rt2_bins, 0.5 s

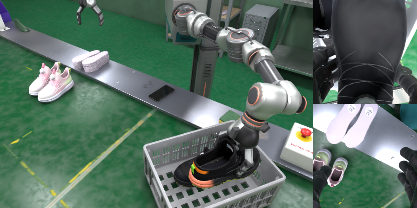R 584 -4 300, 0 10 -99, -100 9 1, 109, tips 0 -64 145, 23 62 147, 0 63 147, -23 63 147. L 44 953 212, 24 7 -97, -28 96 0, 77, tips 0 51 145, 23 -47 146, 0 -44 147, -23 -43 147. Camera 312 1411 833, -6 -77 -64, -100 8 0

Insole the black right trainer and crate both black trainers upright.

0 128 128 128 128 128 128 33 128 128 128 128 128 128 128 128 128 128 128 128 129 127 44 128 128 128 129 128 128 128 128 128 128 128 128 128 128 128 128
